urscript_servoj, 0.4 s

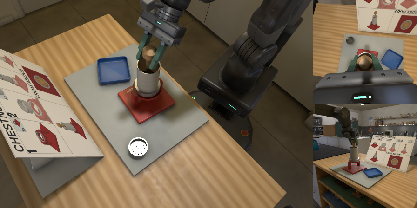R joints 20 6 89 11 55 158, 483 -182 220, 52 -2 -85, -3 -100 0, 37. Torso joints 391. Camera 823 82 700, -44 -28 -85, -63 78 7
servoj([0.3430, 0.1055, 1.5510, 0.1918, 0.9680, 2.7631])
rq_move(170)
set_torso([0.391])

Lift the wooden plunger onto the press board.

servoj([0.3435, 0.0900, 1.4645, 0.1806, 1.0684, 2.7846])
rq_move(255)
